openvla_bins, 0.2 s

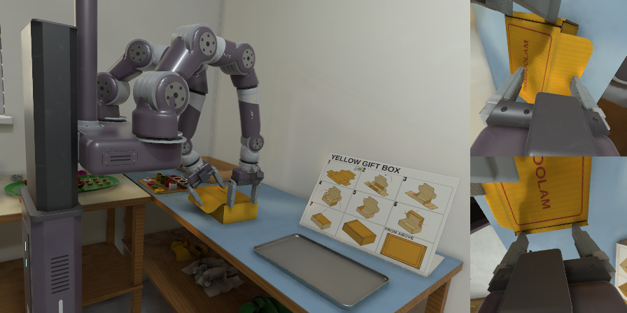R 25 160 1091, -15 95 27, 83 -3 56, 90. L -90 138 1138, 40 80 45, -74 57 -34, 94. Base. Camera 435, 9 -98 -18

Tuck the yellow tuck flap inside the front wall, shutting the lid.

128 128 128 128 128 128 245 130 140 132 132 130 120 255 128 128 128
